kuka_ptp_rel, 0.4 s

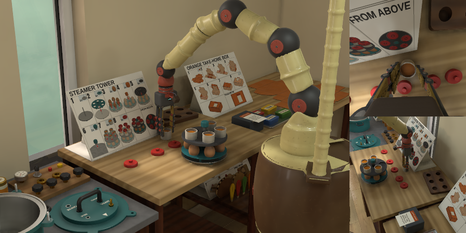R joints 22 27 30 78 0 44 17, 620 -241 43, 0 0 -100, -64 -77 0, 48. Torso joints 226. Base. Camera 75 1824 928, 22 -91 -36, -97 -24 0

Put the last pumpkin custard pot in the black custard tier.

PTP_REL {A1 0.04, A2 -1.12, A3 -0.54, A4 0.34, A5 -0.01, A6 1.30, A7 -0.03}
GRIP(42.3)
